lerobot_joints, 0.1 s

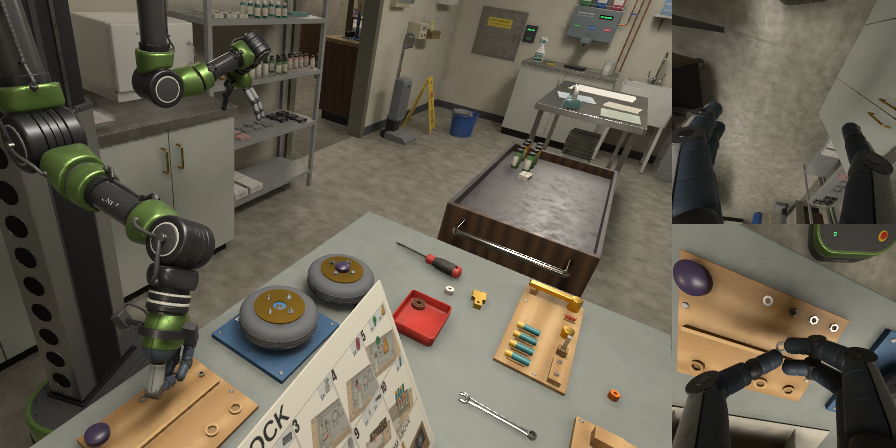R joints 19 6 80 -36 -71 -108, 483 -422 50, 0 3 -100, -12 99 3, 0, tips 0 -10 129, 12 9 131, -12 5 129. L joints 63 -8 118 -43 -111 -86, 166 549 194, 4 13 -99, -98 17 -1, 126, tips 0 75 145, 12 -74 147, -12 -74 147. Torso joints 845. Base. Camera 781 -837 648, -14 85 -50, 97 23 12
{"right_j1.pos": 19.2, "right_j2.pos": 6.3, "right_j3.pos": 79.6, "right_j4.pos": -36.2, "right_j5.pos": -70.7, "right_j6.pos": -108.3, "right_grip.pos": 0, "right_thumb_x.pos": 0.0, "right_thumb_y.pos": -9.9, "right_thumb_z.pos": 128.8, "right_index_x.pos": 11.5, "right_index_y.pos": 8.9, "right_index_z.pos": 131.4, "right_middle_x.pos": -11.5, "right_middle_y.pos": 4.7, "right_middle_z.pos": 128.9, "left_j1.pos": 63.0, "left_j2.pos": -7.6, "left_j3.pos": 118.3, "left_j4.pos": -42.8, "left_j5.pos": -110.6, "left_j6.pos": -85.7, "left_grip.pos": 100, "left_thumb_x.pos": 0.0, "left_thumb_y.pos": 75.2, "left_thumb_z.pos": 145.4, "left_index_x.pos": 11.5, "left_index_y.pos": -74.1, "left_index_z.pos": 146.5, "left_middle_x.pos": -11.5, "left_middle_y.pos": -74.1, "left_middle_z.pos": 146.5, "t1.pos": 844.8, "forward.pos": 0.0, "left.pos": 0.0, "turn_left.pos": 0.0}

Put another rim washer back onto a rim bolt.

{"right_j1.pos": 18.2, "right_j2.pos": 5.1, "right_j3.pos": 86.4, "right_j4.pos": -35.0, "right_j5.pos": -73.6, "right_j6.pos": -113.7, "right_grip.pos": 0, "right_thumb_x.pos": 0.0, "right_thumb_y.pos": -6.9, "right_thumb_z.pos": 127.3, "right_index_x.pos": 11.5, "right_index_y.pos": 4.1, "right_index_z.pos": 129.0, "right_middle_x.pos": -11.5, "right_middle_y.pos": 4.6, "right_middle_z.pos": 128.9, "left_j1.pos": 63.0, "left_j2.pos": -7.6, "left_j3.pos": 118.3, "left_j4.pos": -42.7, "left_j5.pos": -110.5, "left_j6.pos": -85.7, "left_grip.pos": 100, "left_thumb_x.pos": 0.0, "left_thumb_y.pos": 75.2, "left_thumb_z.pos": 145.4, "left_index_x.pos": 11.5, "left_index_y.pos": -74.1, "left_index_z.pos": 146.5, "left_middle_x.pos": -11.5, "left_middle_y.pos": -74.1, "left_middle_z.pos": 146.5, "t1.pos": 844.8, "forward.pos": 0.1, "left.pos": 0.0, "turn_left.pos": 0.0}
